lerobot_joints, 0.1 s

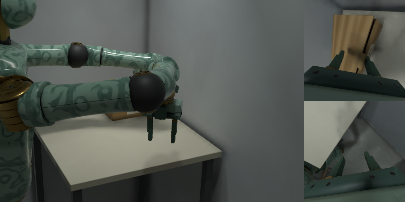R joints 120 41 -107 102 -109 97 -23, 522 -197 142, 1 0 -100, 79 -62 1, 59. L joints 97 13 -89 44 103 -135 79, 667 295 105, -2 64 -76, 1 -76 -64, 60. Torso joints 226. Base. Camera -72 -1270 723, 43 83 -35, 89 -45 3
{"right_j1.pos": 119.6, "right_j2.pos": 41.1, "right_j3.pos": -107.2, "right_j4.pos": 102.4, "right_j5.pos": -109.2, "right_j6.pos": 97.5, "right_j7.pos": -23.0, "right_grip.pos": 54, "left_j1.pos": 96.9, "left_j2.pos": 12.9, "left_j3.pos": -89.3, "left_j4.pos": 43.6, "left_j5.pos": 102.6, "left_j6.pos": -135.5, "left_j7.pos": 79.2, "left_grip.pos": 55, "t1.pos": 226.4, "forward.pos": 0.0, "left.pos": 0.0, "turn_left.pos": 0.0}

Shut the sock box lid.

{"right_j1.pos": 119.6, "right_j2.pos": 41.1, "right_j3.pos": -107.2, "right_j4.pos": 102.5, "right_j5.pos": -109.2, "right_j6.pos": 97.5, "right_j7.pos": -23.0, "right_grip.pos": 54, "left_j1.pos": 96.4, "left_j2.pos": 13.0, "left_j3.pos": -89.3, "left_j4.pos": 43.8, "left_j5.pos": 101.9, "left_j6.pos": -134.6, "left_j7.pos": 78.9, "left_grip.pos": 55, "t1.pos": 226.4, "forward.pos": -0.1, "left.pos": 0.0, "turn_left.pos": 0.0}
